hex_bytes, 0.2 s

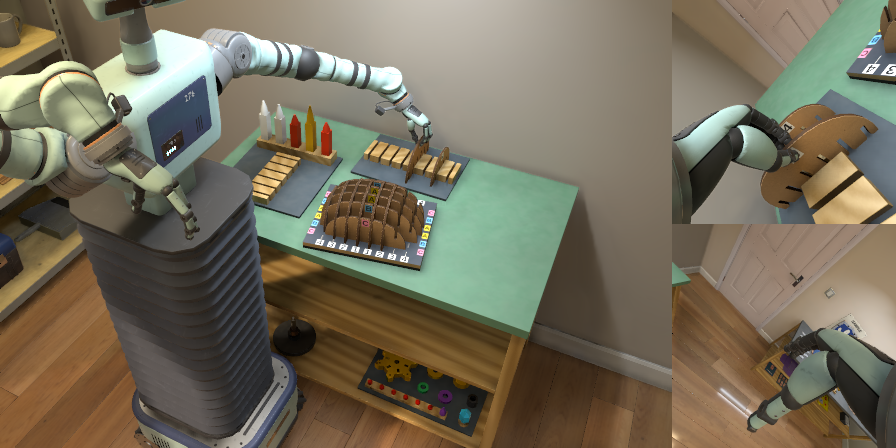R -247 589 671, 0 100 0, 89 0 -45, 81, tips 13 -10 103, 18 89 104, 3 90 105. L 249 1087 1589, 9 99 -5, -89 10 45, 1, tips 13 -35 104, 18 -48 104, 4 -48 106. Base. Camera 1190, 0 67 74, 100 0 0

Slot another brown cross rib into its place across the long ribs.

8008008008008008000008008008008008008008008008007FB7F2744800800800FFF800800800800800800800800800800800800
